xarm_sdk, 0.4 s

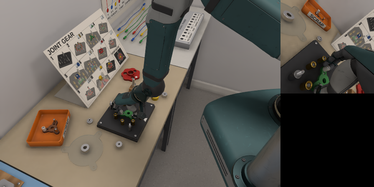R 376 373 50, 10 -7 -99, 53 85 -1, 54, tips 14 11 124, 24 79 126, 6 82 125. Base. Camera -177 401 733, 69 -11 -72, -15 -99 1
arm.set_servo_cartesian([376.3, 373.0, 49.7, -179.6, 7.2, 148.4])
arm.set_gripper_position(478)
arm.move_thumb(14.3, 11.3, 124.4)
arm.move_index(23.8, 78.7, 125.8)
arm.move_middle(6.0, 81.7, 125.3)
base.move(0.0, 0.0, 0.0)

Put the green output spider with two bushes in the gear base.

arm.set_servo_cartesian([376.4, 373.2, 51.0, -179.5, 7.3, 148.4])
arm.set_gripper_position(525)
arm.move_thumb(14.2, 7.6, 124.5)
arm.move_index(23.8, 82.3, 125.8)
arm.move_middle(5.9, 84.9, 125.4)
